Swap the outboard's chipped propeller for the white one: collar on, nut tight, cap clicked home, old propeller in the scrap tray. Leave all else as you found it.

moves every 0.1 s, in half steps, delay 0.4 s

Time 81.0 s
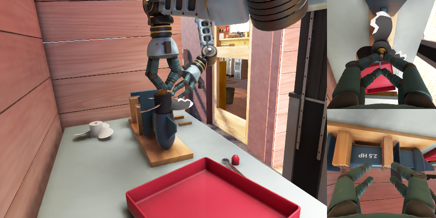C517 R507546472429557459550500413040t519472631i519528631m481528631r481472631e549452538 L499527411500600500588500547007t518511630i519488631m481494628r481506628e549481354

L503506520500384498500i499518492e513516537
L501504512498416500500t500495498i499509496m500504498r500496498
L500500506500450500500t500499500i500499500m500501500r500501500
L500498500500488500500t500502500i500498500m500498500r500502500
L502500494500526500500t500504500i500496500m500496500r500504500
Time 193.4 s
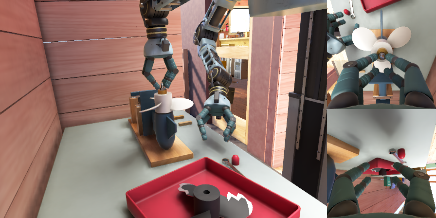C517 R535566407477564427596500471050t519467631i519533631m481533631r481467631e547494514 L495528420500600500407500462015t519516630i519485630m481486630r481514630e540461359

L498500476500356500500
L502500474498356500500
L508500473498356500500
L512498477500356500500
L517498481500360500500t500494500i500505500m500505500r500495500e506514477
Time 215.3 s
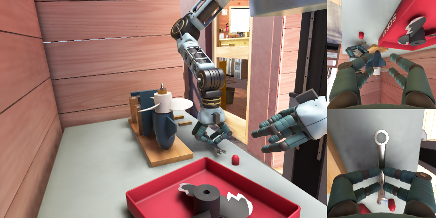C517 R535581422500600500598500518003t519491609i519510609m481510609r481490609e522490487 L553550363435558550439500421034t519525631i519475631m481475631r481525631e633466301

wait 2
R504492502
R506482504
R515464507500502500500
R523446508500508500500
R537422509498518500500
R547404511500532500500
R553386510500546500500
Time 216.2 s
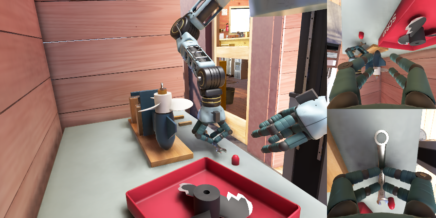C517 R535580422500600500598500518003t519491609i519510609m481510609r481490609e522489488 L553550363435558550439501421034t519525631i519475631m481475631r481525631e633466301

R551376512500558500500
R539372515500570500500
R521372519500576500500
R493382521502580498500
R464392525502582498500
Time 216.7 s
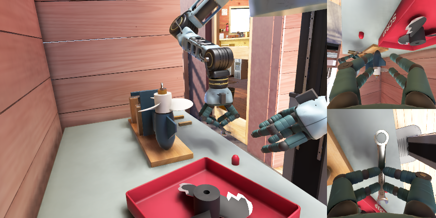C517 R542565423500600500600500503003t519491609i519510609m481510609r481490609e521486493 L553550363435558550439500421034t519525631i519475631m481475631r481525631e633466301

R434408529502584500500
R414424532500584500500e495452548
R404444533500578500500
R404464531500570500500i500493496m500491493r500508493
R413484514500552500500
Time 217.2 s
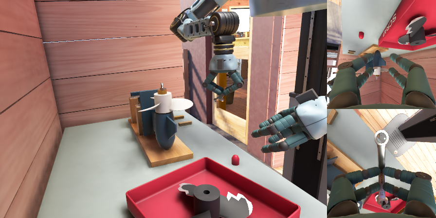C517 R544540427500600500588500453003t519491609i519510609m481510609r481490609e522483500 L553550363435558550439500421034t519525631i519475631m481475631r481525631e633466301

R428500497500534500500
R445510484
R460512479
R477510482500502502500
R487508487
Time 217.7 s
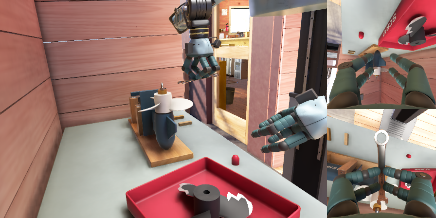C517 R528529432500600500557500418003t519491609i519510609m481510609r481490609e521475509 L553550363435558550439500421034t519525631i519475631m481475631r481525631e633466301

hold
hold
hold
hold
R500498500
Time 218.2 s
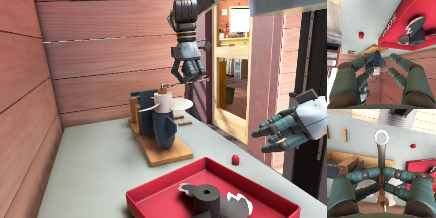C517 R518531429501600500547500412003t519491609i519510609m481510609r481490609e520476505 L553550363435558550439500421034t519525631i519475631m481475631r481525631e633466301

R498500498
R496500498
R496500496
R496500496
R496500496
R496502496
R496500494
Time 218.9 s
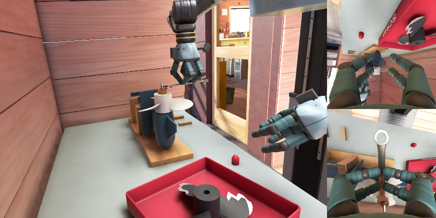C517 R517532428500600500547500412003t519491609i519510609m481510609r481490609e519476505 L553550363435558550439500421034t519525631i519475631m481475631r481525631e633466301

R494500494
R493498492
R491498493
R491498493
R494500494
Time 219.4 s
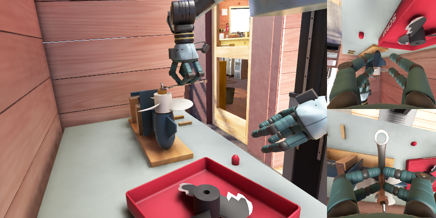C517 R516532427500600500547500412003t519491609i519510609m481510609r481490609e519476503 L553550363435558550439500421034t519525631i519475631m481475631r481525631e633466301

hold
hold
hold
hold
R500498500500504500500t500506495i500490493m500489491r500510493
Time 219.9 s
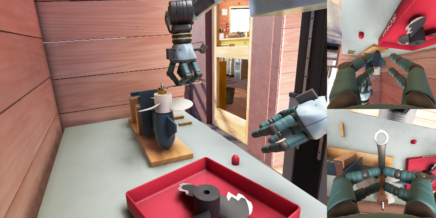C517 R514532425500600500547500412003t519491609i519510609m481510609r481490609e518477502 L553550363435558550439500421034t519525631i519475631m481475631r481525631e633466301

R502498498500508500500m500488490
R504498494500510500500
R504498494500512500500t500507495r500511492
R504498494500512500500
R503500492500514502500
R503500492500514502500
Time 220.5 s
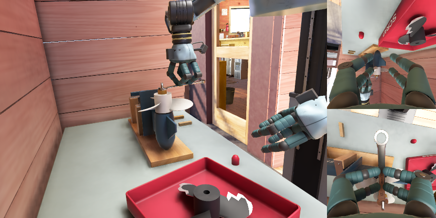C517 R514532425500600500546500411003t519491609i519510609m481510609r481490609e518477501 L553550363435558550439500421034t519525631i519475631m481475631r481525631e633466301

R503500492500514500500
R503498492500512500500
R503498490500512500500
R503498490500514500500
R503498490500514500500
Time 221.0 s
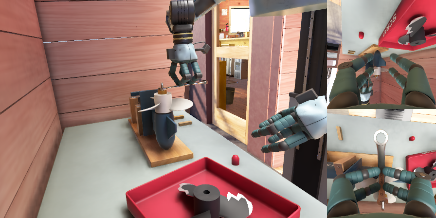C517 R514532424500600500539500408003t519490609i519510609m481510609r481490609e518478500 L553550363435558550439500421034t519525631i519475631m481475631r481525631e633466301

R503498490500514500500
R503498490500512500500
R503498490500512500500
R503498488500512500500
R503500488500512500500
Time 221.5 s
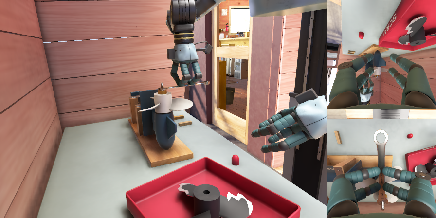C517 R515532422500600500531500405003t519490609i519510609m481510609r481490609e518479498 L553550363435558550439500421034t519525631i519475631m481475631r481525631e633466301

R503500488500512502500
R503498488498512500500
R501498488498512500500
R501498488500512500500
R502498500500498500500
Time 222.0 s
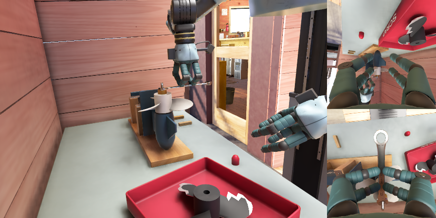C517 R516532420500600500523500403003t519490609i519510609m481510609r481490609e518480496 L553550363435558550439500421034t519525631i519475631m481475631r481525631e633466301

hold
R500500504
hold
hold
hold
